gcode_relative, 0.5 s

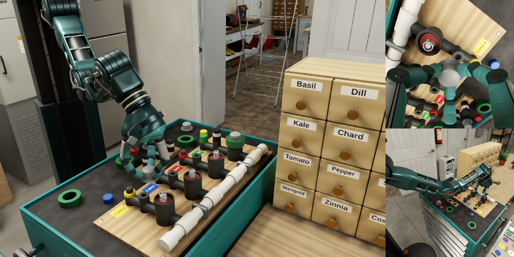R 672 -48 116, -2 0 -100, -95 -31 2, 27, tips 0 -22 151, 18 10 152, -19 11 152. Base. Camera 1226 -330 504, -73 54 -42, 61 79 -4

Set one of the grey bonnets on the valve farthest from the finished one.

G91 G1 X43.0 Y3.6 Z-3.4 A-0.1 B-0.4 C0.0 S12.3
